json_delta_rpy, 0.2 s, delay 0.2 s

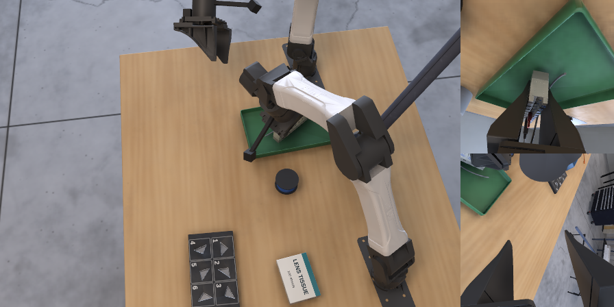R 304 -248 188, 25 78 -58, 44 44 78, 75. L 187 -102 27, -39 -21 -90, 48 -88 -1, 19. Camera 455 545 1169, -10 -48 -87, -97 24 -2

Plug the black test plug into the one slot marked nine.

{"left": {"position": {"x": -0.7, "y": -0.5, "z": -0.6}, "rotation": {"roll": -0.2, "pitch": 0.2, "yaw": 0.0}, "grip": 0.13}}
